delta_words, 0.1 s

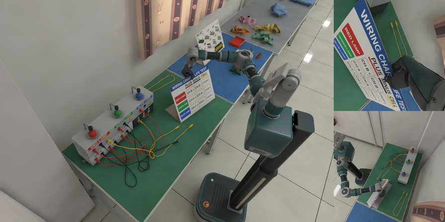R 224 1015 1196, 54 84 1, -78 50 37, 0, tips 18 40 123, 21 53 126, 4 49 125, -12 45 120, -27 47 109. Base. Camera 1249, 4 76 65, 100 -5 0

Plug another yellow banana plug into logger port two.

R right 5 up 6 near 3 tipaway 0t500533482i497474487m500495497r501498499l500500500 B500500500
